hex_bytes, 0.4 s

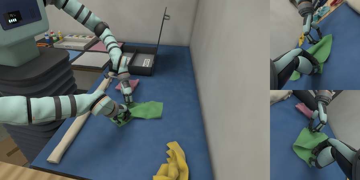R -60 516 489, 2 100 2, 70 -3 71, 14, tips 13 28 102, 17 53 103, 4 57 104. L -42 515 613, 2 100 -4, -43 5 90, 0, tips 13 -35 103, 17 -46 104, 3 -48 104. Base. Camera 527, 0 58 81, 100 0 0

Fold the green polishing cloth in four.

803811820800800800C477F27AE82680081C8188017F480F800800800800800800FFF800800800800800800800800800800800800
